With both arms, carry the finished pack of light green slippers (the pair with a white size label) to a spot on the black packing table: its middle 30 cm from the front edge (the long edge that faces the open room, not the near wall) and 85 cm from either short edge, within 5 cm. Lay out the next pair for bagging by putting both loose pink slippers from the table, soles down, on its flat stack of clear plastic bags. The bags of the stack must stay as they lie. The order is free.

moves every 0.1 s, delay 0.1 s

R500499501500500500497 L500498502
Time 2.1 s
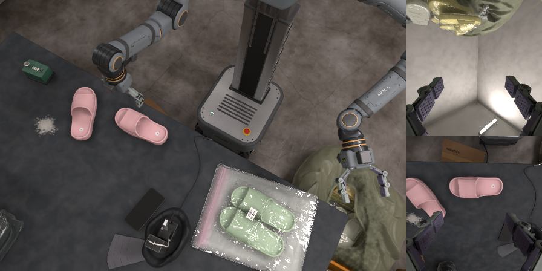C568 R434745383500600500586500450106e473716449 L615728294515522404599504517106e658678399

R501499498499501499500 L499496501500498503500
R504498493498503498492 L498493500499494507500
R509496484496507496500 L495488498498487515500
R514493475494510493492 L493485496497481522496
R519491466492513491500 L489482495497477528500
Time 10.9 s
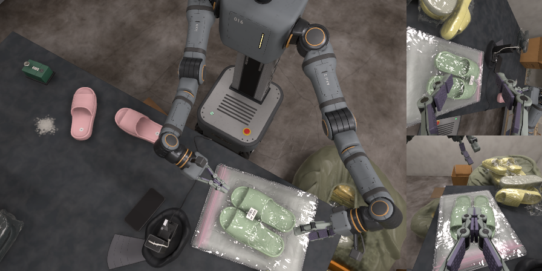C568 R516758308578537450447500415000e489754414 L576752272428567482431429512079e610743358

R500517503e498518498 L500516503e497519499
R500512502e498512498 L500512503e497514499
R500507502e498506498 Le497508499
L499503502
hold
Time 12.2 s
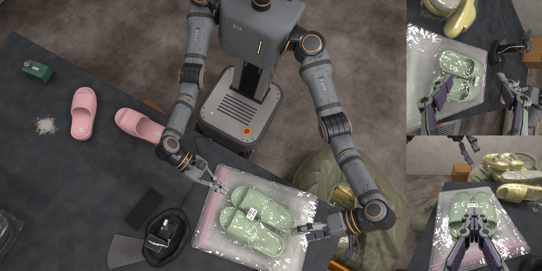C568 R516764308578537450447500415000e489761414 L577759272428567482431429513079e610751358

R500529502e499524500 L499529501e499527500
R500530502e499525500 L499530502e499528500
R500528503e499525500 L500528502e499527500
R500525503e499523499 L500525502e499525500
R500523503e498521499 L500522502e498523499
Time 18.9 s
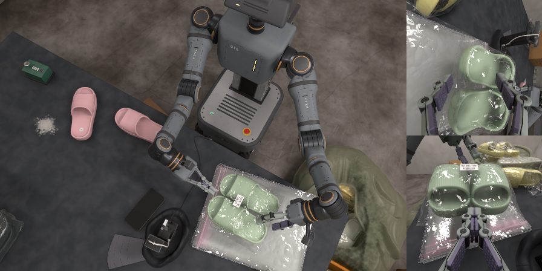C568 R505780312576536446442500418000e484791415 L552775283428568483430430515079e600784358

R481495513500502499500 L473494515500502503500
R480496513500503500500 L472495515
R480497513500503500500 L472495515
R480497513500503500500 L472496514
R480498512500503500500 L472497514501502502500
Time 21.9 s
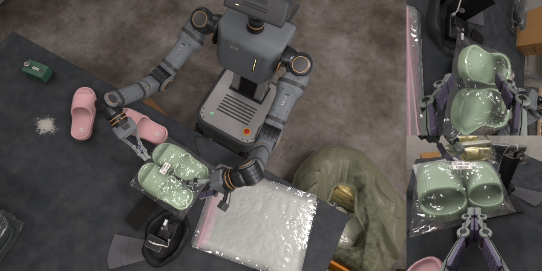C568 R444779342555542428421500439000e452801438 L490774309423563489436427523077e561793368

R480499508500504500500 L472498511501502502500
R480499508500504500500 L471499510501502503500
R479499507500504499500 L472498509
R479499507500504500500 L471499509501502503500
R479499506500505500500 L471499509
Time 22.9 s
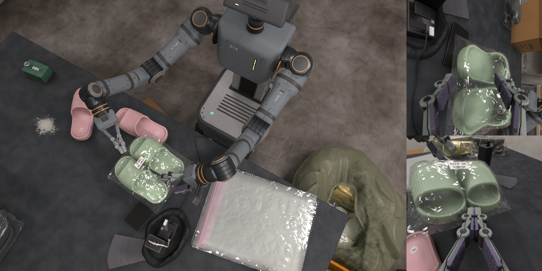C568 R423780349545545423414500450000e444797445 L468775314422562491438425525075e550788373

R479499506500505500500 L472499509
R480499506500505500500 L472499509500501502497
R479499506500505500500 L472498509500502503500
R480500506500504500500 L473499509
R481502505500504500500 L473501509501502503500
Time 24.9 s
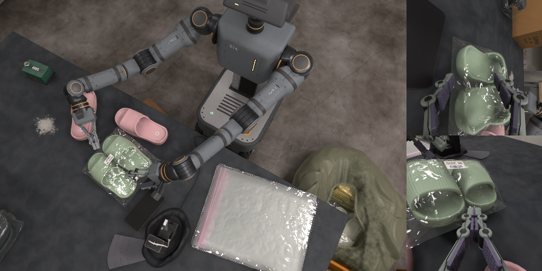C568 R394800359532547418407500463000e438796454 L438795322420559494442424529073e539783381

R504512498 L498512505
R504509498 L499509504
R503510499 L501505502
R501510500 L502502499
R498510502 L506501496
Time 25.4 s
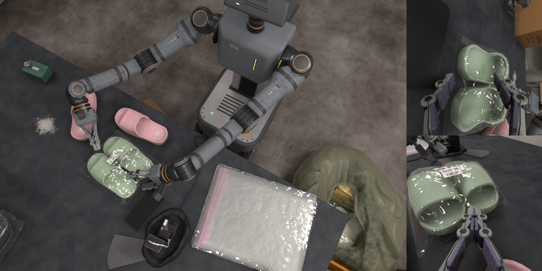C568 R394802359532546417407499463000e438796454 L438799322419558494443423529073e540786381

R496510504 L510499492
R494507505 L513497489
R494503505 L514494488
R494500505 L512492491
R495497505 L510492493
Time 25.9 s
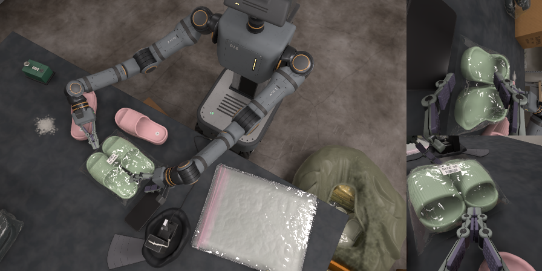C568 R392803361533546418407500463000e437794454 L442798319419558495443423528072e542786379

R497496504 L506494497
hold
hold
L502498501
hold
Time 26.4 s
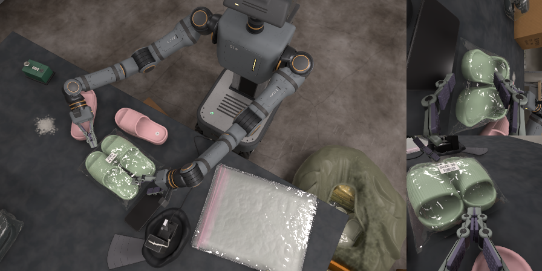C568 R390802362533547418407500463000e436794454 L444797317419558495443423528072e543786378

hold
R502498500
R502498499
R503498498 L503499499
R503498498
R503498499 L503498499
hold
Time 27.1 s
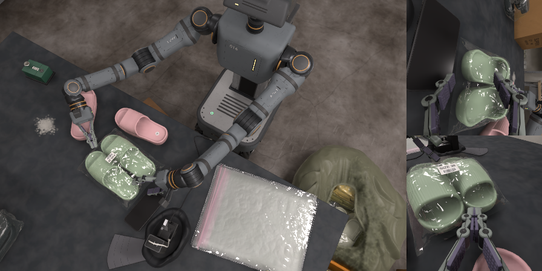C568 R390802361533547418407500463000e437793454 L444796317419558495443423528072e543785378

hold
L502499501
hold
R502497500 L502498501
R502493500e500494498 L502494501e500492498
R502487500e500488498 L502488501e500486498
R502481501e500481498 L502481501e500478499
R502475501e500475498 L502475501e500473499
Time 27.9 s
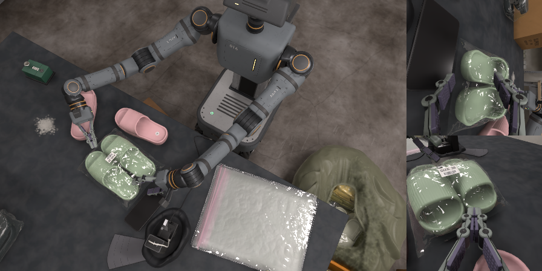C568 R391800361533547418407500463000e437791454 L444794316419558495443423528072e543783378

R501470501e500471498 L502470501e500468498
R501466501e500469497 L502467501e500466498
R501466501e500469497 L502467501e500466498
R502469501e500470498 L502469501e500468499
R502470501e500470498 L502470501e500468499
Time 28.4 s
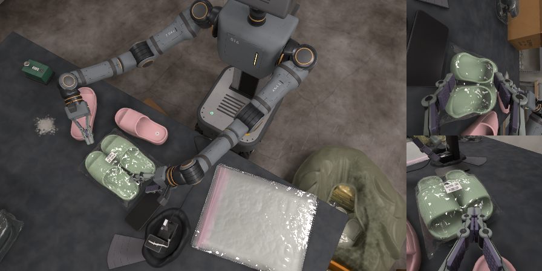C568 R390787361533547418407500463000e436779454 L444782316419558495443423528072e543770378

R502470501e500470498 L501470501e500468499
R502471501e500471498 L502472502e500469499
R502470501e500470498 L502471502e500468499
R501470500e500469497 L502471502e500468499
R501471500e500470497 L502471501e500468499
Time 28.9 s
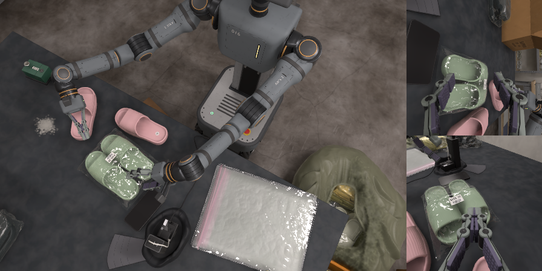C568 R391775361533547418407500463000e436767454 L444770317419558495443423528072e543758378

R502472500e500471497 L502472501e500469498
R502472501e500472498 L502472501e500469498
R502472501e500472498 L502472501e500469499
R502472501e500471498 L502472501e500469499
R502472501e500471498 L502472501e500469499
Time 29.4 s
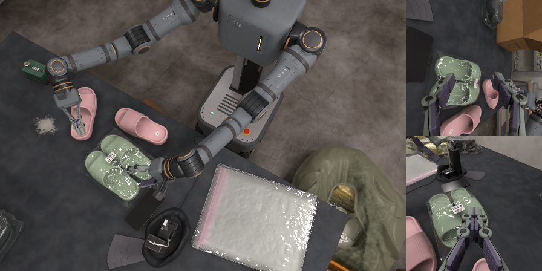C568 R390764361533547418407500463000e436755454 L444758316419558495443423528072e543747378

R502472501e500471498 L502472501e500469499
R502471501e500471498 L502472501e500469499
R502471501e500471497 L502472502e500469499
R502472501e500471497 L502473502e500469499
R502475501e501472498 L502476502e500471499
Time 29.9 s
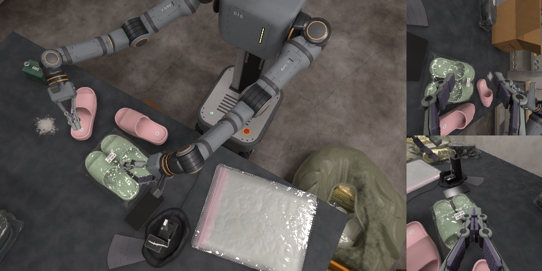C568 R390752361533547418407500463000e436744454 L444747316419558495443423528072e543736378

R502481501e501476498 L502481501e500475499
R502487500e501483498 L502487501
hold
hold
hold
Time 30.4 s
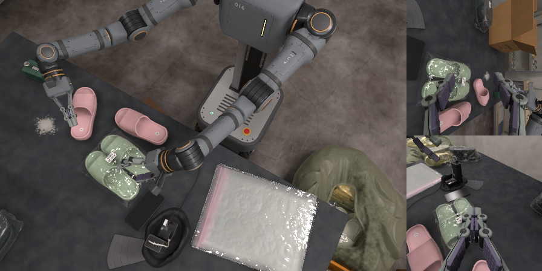C568 R391746361533547418407500463000e437738454 L444741317419558495443423528072e543730378

hold
hold
hold
R505503505501498501521 L509501501497506500503
R509508508502496502540 L516506501492512500507
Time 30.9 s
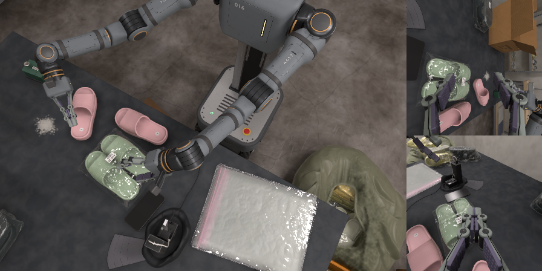C568 R391746361533547418407500463000e437738454 L444741317419558495443423528072e543730378

R515516514504492504540 L528512500486520500500
R521521517506488505540 L537517501481527499512
R526529523508485506540 L544520501478532499500
R529533526508482507540 L546521501476535499505
R531537529509481508540 L547522501476536499500
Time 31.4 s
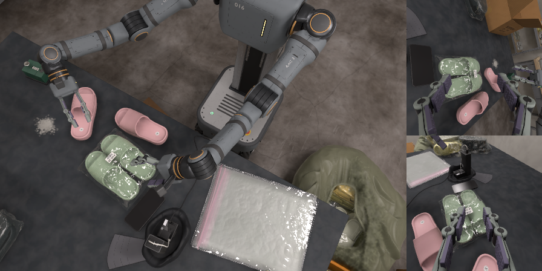C568 R397755367541555427413498450048e438744458 L457747317420560508457434562085e550736374

R531538530509480508540 L547522501475536499506
R532539530510480509537 L547523501476536499500
R532538530510479508500 L547523500475536499505
R532538530510479508500 L548523500476536499500
R530537530510480508500 L548522500475536499505
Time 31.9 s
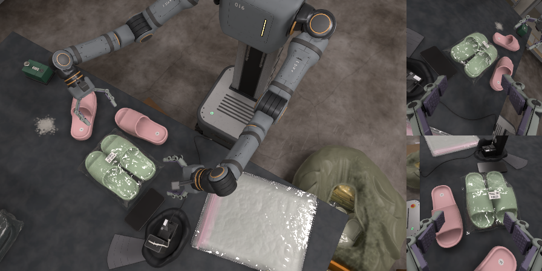C568 R410771379551569448431496427106e441752462 L476757316430567525499464593099e557738370

R528534527509482507500 L547522500476535498500
R525530524508484507500 L545521500477534498503
R520523519506487505500 L538518500481528498500
R515517515505490504500 L529514500485522499500
R509509509 L517508501491513499500
